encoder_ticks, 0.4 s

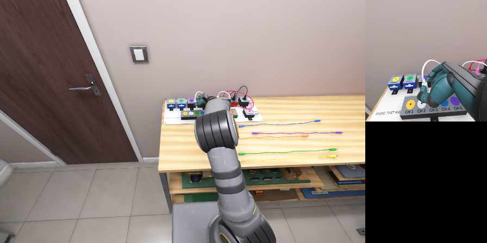R joints -29 39 -43 97 111 40 -45, 646 65 126, 30 69 -66, 93 -38 2, 2, tips 15 27 90, 16 47 91, 6 37 53. Torso joints 549. Base. Camera 19 156 646, 68 -3 -73, -4 -100 0
1716,2493,1553,3147,3309,2505,1540,2,15,27,90,16,47,91,6,37,53,549,0,0,2048

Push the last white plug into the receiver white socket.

1735,2591,1611,3141,3535,2514,1420,0,16,34,87,17,39,87,6,37,54,549,0,0,2048
